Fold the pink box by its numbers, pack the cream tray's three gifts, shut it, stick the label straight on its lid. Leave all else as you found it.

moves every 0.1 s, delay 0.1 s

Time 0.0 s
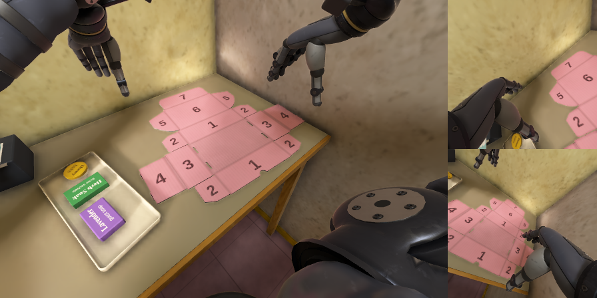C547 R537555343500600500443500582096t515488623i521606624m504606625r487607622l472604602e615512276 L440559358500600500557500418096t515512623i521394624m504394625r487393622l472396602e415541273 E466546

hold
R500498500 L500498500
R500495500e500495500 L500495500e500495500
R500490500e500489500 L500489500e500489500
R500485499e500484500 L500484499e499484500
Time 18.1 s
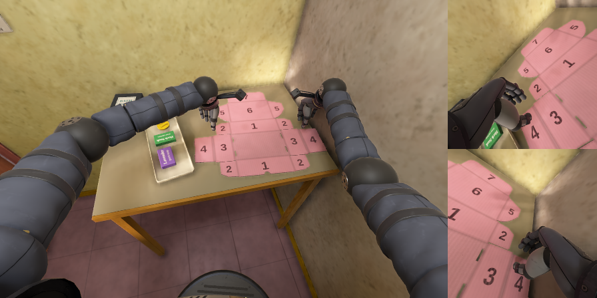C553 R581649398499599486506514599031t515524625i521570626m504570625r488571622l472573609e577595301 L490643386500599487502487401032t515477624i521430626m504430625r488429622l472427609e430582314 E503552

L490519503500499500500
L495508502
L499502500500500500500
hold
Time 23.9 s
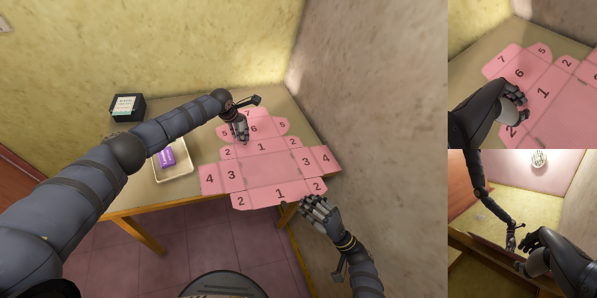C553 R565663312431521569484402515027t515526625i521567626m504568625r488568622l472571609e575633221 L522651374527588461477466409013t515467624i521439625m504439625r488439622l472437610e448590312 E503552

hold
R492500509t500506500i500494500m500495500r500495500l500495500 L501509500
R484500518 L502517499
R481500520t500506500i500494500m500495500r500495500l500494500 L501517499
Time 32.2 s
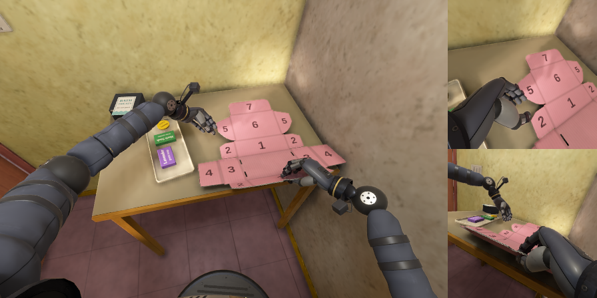C553 R552648328439576524469450581000t515540624i520553625m505554625r488553622l472550609e594627218 L490644382569568475503463407022t515471624i521434625m504434625r487433621l472432610e416597301 E503552

R502525485505498501500l502499499 L495504501489487492500t500501500i500499500
R501514492 L495504501489487491500i500499500
L495505500489487491500
L495504500489487492500
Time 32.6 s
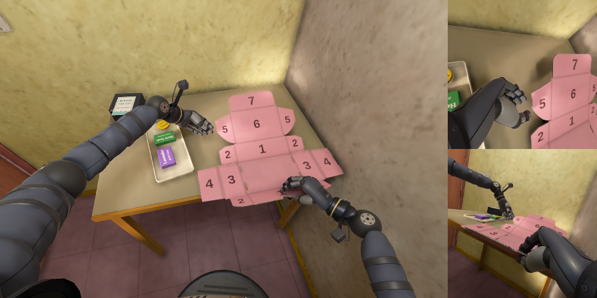C553 R552656323437572529469443576000t515541624i520553625m505554625r488553622l473550609e589628214 L488645382582554480515447416022t515471624i521434625m504434625r487433622l472432610e415599299 E503552

L495503500489487492500
L496504500489487492500
L496504500489487491500
L496504500489487491500
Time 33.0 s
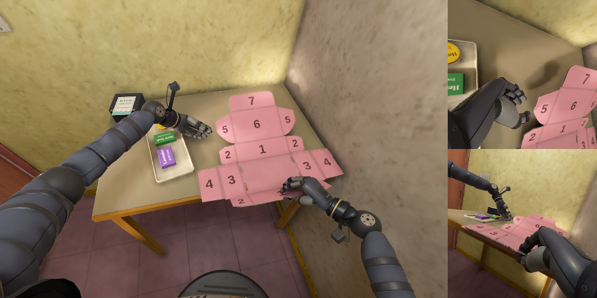C553 R552656323437572529469443576000t515540624i520553625m505554625r488553622l473550609e589628214 L486646383591541489522432430023t515472624i521434625m504434625r487433622l472432610e414602297 E503552

L496504500488487492500
L496503500489487492500
L496504499489487491500
L496504499489487491500
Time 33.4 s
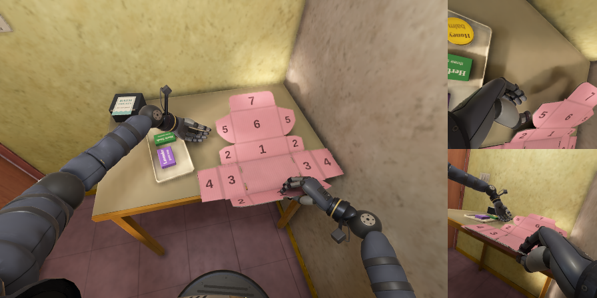C553 R552656323437572529469443576000t515540624i520553625m505554625r488553622l473550609e589628214 L484647383596528502525418448023t515472624i521434625m504434625r487433622l472432610e413604294 E503552

L497503500489487492500
L498503500492490494500
L498501500495493496500
L499501499497497497500
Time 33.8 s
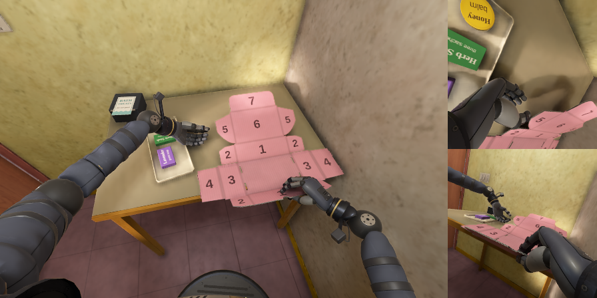C553 R552656323437572529469443576000t515540624i520553625m505554625r488553622l473550609e589628214 L483648384597518516523410464023t515472624i521434625m504434625r487433622l472432610e412606292 E503552

hold
L501500500500500500500
hold
hold
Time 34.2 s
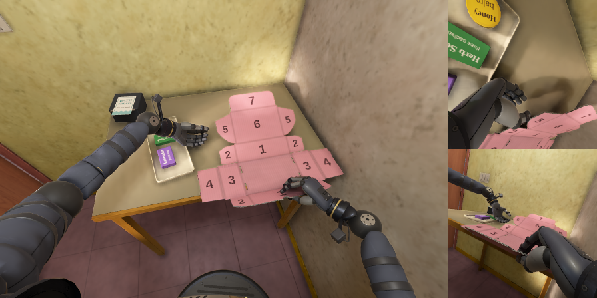C553 R552656323437572529469443576000t515540624i520553625m505554625r488553622l473550609e589628214 L483648384597517517522409466023t515472624i521434625m504434625r487433622l472432610e412606292 E503552

L509493505504502502500
L518486509507503503500
L526488509506503502500e512494512
Rt504532484l500499499 L528494508
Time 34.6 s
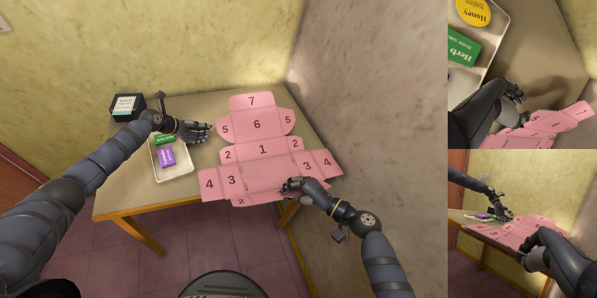C553 R552656323437572529469443576000t515541624i520553625m505554625r488553622l473550609e590628214 L488644386597518515523412459023t515472624i521434625m504434625r487433622l472432610e415605295 E503552

L529498507501500501500
L527500506
R501503499499499500500 L521500504
L514500503
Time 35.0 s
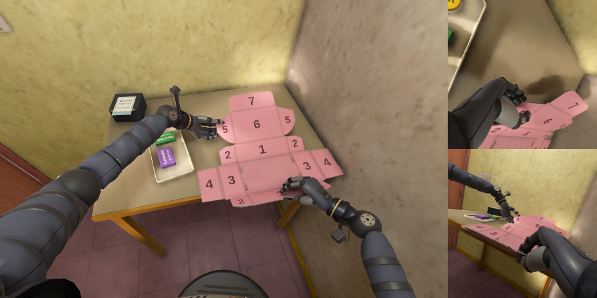C553 R552656323437572529469443576000t515540624i520553625m505554625r488553622l472550608e589628214 L500644389597519515524413458023t515472624i521434625m504434625r487433622l472432610e423604299 E503552

hold
R500502500498500500500
L500500500
Lt500496500i500505500m500504500r500505500l500506500
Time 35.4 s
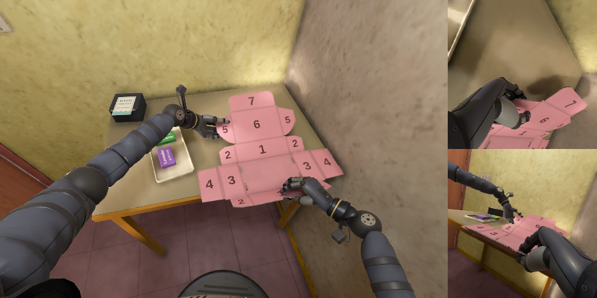C553 R552656323437572528469442576000t515540624i520553625m505554625r488553622l472550608e589628214 L502643389597519515524413458023t515472624i521434625m504434625r487433622l472432610e425604300 E503552

hold
Lt500496500i500505500m500505500r500505500l500506500
Lt500497500i500505500m500505500r500505500l501506500
Lt500497500i500505500m500505500r500505500l501506500
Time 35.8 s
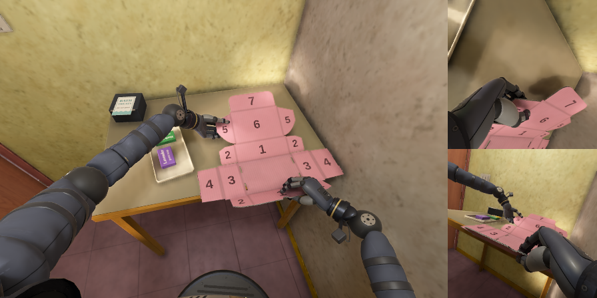C553 R552656323437572528469443576000t515540624i520553625m505554625r488553622l472550608e589628214 L503643389597519515524413458013t515467624i521439625m504439625r487439622l472439610e425604300 E503552

Lt500497500i500505500m500505500r500505500l500506500
Lt500496500i500505500m500505500r500505500l500505500
Lt500496500i500506500m500505500r500505500
Lt500496500m500505500r500504500
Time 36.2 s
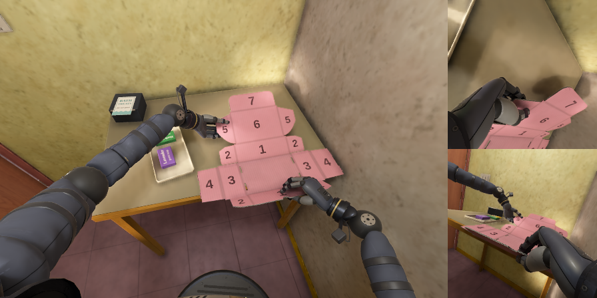C553 R552656323437572528469443576000t515540624i520553625m505554625r488553622l472550608e589628214 L502643389597519515524413458003t515464624i521446626m504446625r487446622l472446610e425604300 E503552

Lt501489496i500506497m500502498r500505500l500502499
Ri500483492r500497499l502499500 Lt503476489i499512494m501504497r501504498l500503499
Lt505466482i499516491m501507495r501506497l501503499
R500502500497500499500 L500494497504500501500t504468483r501506497
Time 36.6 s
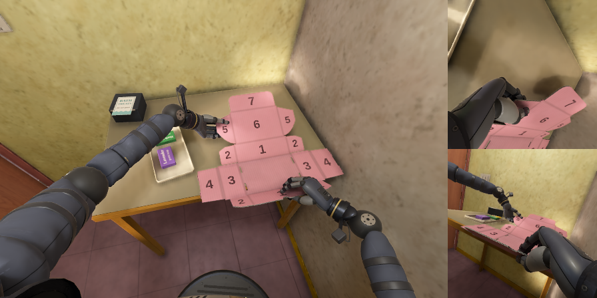C553 R552656323437572528469443576000t515540624i520553625m505554625r488553622l473550609e589628214 L503643389597519515524413457000t515461623i521448625m504448624r487448622l472448609e425604300 E503552

R500501501495500499500 L502484489511500504500i500519491m500509496
R500501501493500499500 L504476482515501506500t505469484
R500501501493500498500 L505474479517502507500
R500501501494500499500 L506477479517503505500
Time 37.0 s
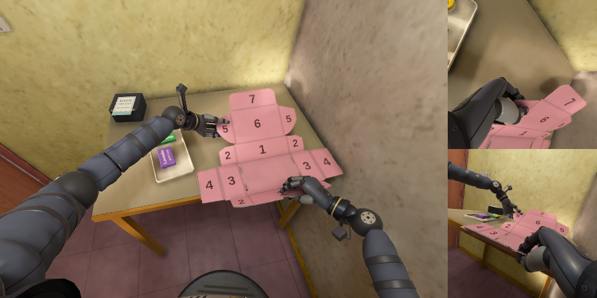C553 R552656323437574525468446578000t515540624i520553625m505554625r487554622l473551609e592627215 L503638385596522518528421446000t515460623i519448625m504448625r487448622l472448609e418605297 E503552

L506481479517505503500
L505485479517506503500
L505486479517507503500e487503488
R499502500 L506487478517508503500e487503488
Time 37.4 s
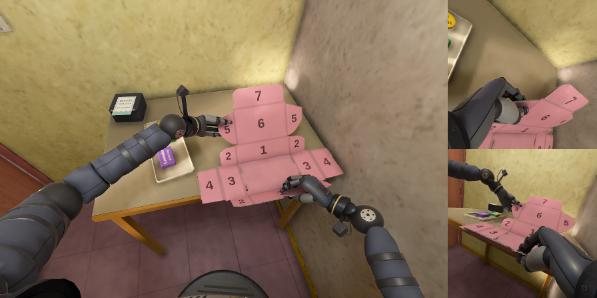C553 R552656323438575522468450580000t515540624i520553625m505554625r487554622l473551609e594626216 L505629376595524518529441425000t515460623i520449625m503448625r487448622l472448609e412607290 E503552

L506489477517507503500i499518491r502507496e490505486
L505491476517506504500e492508484
R499502500498499500500 L504493475517505506500
R498502500t505532483i499484493m499491496l500498499 L504494474517505507500
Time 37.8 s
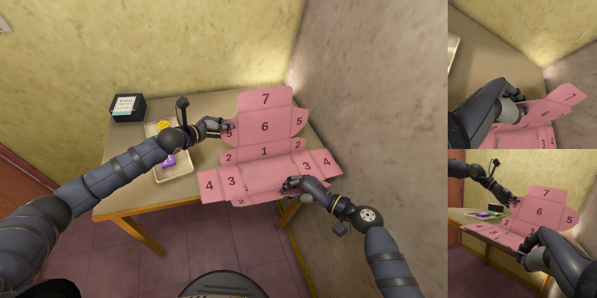C553 R552656323438575522468450580000t515540624i520553625m505554625r487554622l473551609e594626216 L507624365596525515523468408000t516461623i522449625m503448625r488448622l472448609e406611282 E503552

L504495473516504507500t503468483i497517492l500501500
R498503500499499499500i500483492m500492496 L504498472516503506500
R498503500i502480490m501493497 L504500472517502506500
R498503500i500484492 L504502472518501507500
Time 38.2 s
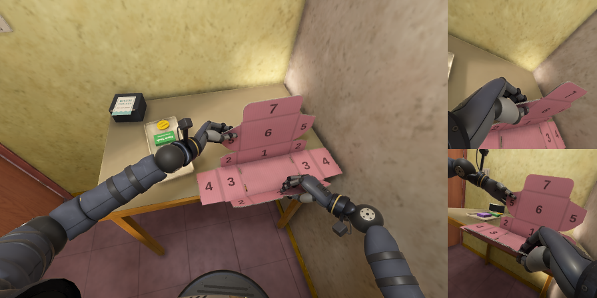C553 R552655323438576521466450580000t515540624i523553625m503554625r487553622l472550608e594626217 L509622353594530518521495402000t516461623i523449625m503448625r488448622l472448609e406618270 E503552

R497502499i497489495 L504505472518500507500i497516492l501502499
R497502499499499500500 L504507472517499506500
R496502499i495492497 L504509472517499506500
R497502500498499500500i497488495r500496498 L503511473517498507500
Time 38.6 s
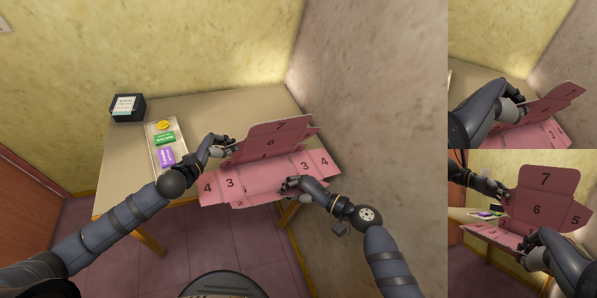C553 R551656322438576521465450579000t516540624i523553625m503554625r487554622l473550608e594626217 L511623342591532527520524405000t515461623i518449625m503448625r488448622l472449609e412627252 E503552

R497502500498499500500i497486494 L503513475517498507500
L503516477517498506500
R498502500499499500500i498485493 L503518478517498506500
R498502500498499500500i499483492 L503518479516498507500i502518492m502510495r501506497
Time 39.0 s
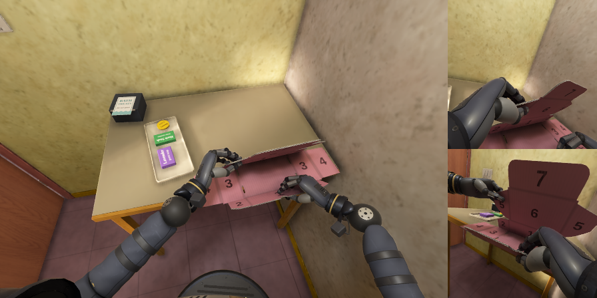C553 R550655322438576519464450579000t515541624i521554625m503554625r487554621l472550608e594626217 L512627331587531538519550416000t514461623i518449625m503448625r488448622l472449609e427633229 E503552

R498502501 L501517482514497507500
R497502502495499499500i498485494r501497499 L499511490
R497500503491499497500 L496502502496497502500i500517492m499510494r500506497l499500500
R496499504487499496500 L493494513488497500500
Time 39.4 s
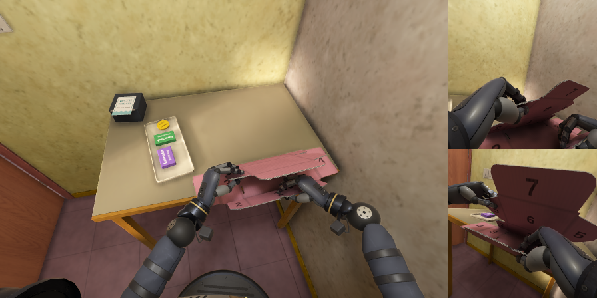C553 R549655322438577516463454580000t516541624i523553625m503554625r487554621l472550608e596626220 L513632325584531545517564425000t515461623i520449625m506448625r488448622l472449609e436633218 E503552

R495499505485499496500t503532484i496487494m501492496 L490489520483497499500
R495499505485499496500 L489488522480497498500i499516492l501501500e442491562
R496499505485499496500i497485493 L489489522479496499500e451486563
R497499505486499496500i499483492 L489490522479497499500
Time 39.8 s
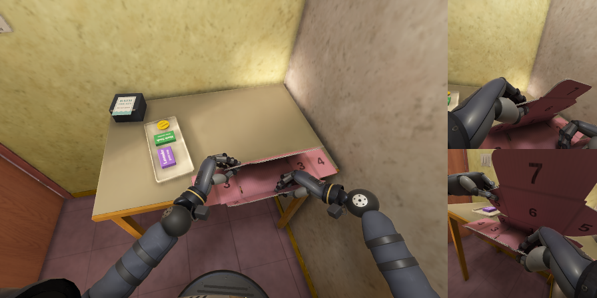C553 R547654323442582499459472587000t515541624i521554625m503555625r487554621l472550608e602624227 L510626332583538540521544413000t515461624i522449625m503448625r487448622l472449609e416630240 E503552

R498500504487498497500 L490491522479498499500i497515493
R497500504490497498500i496487494 L489493523480498499500
R495499503493496499500i492492497 L488497524480498499500
R495499503495495500500t501533483i493490496l500499500 L487500525479498499500t503469484i501517492l501502499
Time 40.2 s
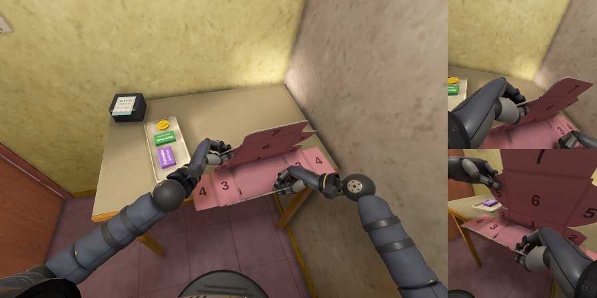C553 R546654325446583485456487589000t517540624i525553625m503554624r488553621l473549608e603623235 L505622341584546530525517405000t515461623i518449625m503448625r487449621l472450609e407623260 E503552

R496499503496495500500t502532483i496485493 L486501526479498499500
R496500504496495500500t503530484i498481491 L487502525480499499500
R496500504497495500500 L489502522482499500500e492479530
R497500503497497500500 L492501516486499500500t500483493i498508496m501505497r501503499l499500500
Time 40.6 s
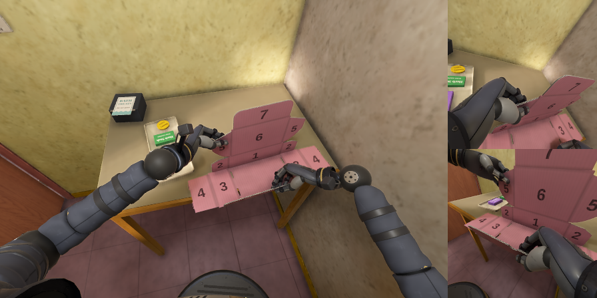C553 R545654325447582477450492586000t516541624i520554626m503554624r487553621l473549608e603622241 L500622351585550518527489404000t516461624i522449625m503448625r487449621l473451609e403614273 E503552

Rt503531484i499481491l500501501 L495500509492499500500t499500500i499500500m500500501r500499500l500499500
R498500500499499500500 L498500504t500501500i500498500m500498500r500498500
Lt500502499i501497500m500497499r500497500l500497500
R499500500 Lt500503499i500496500m500496499r500496500l500496500
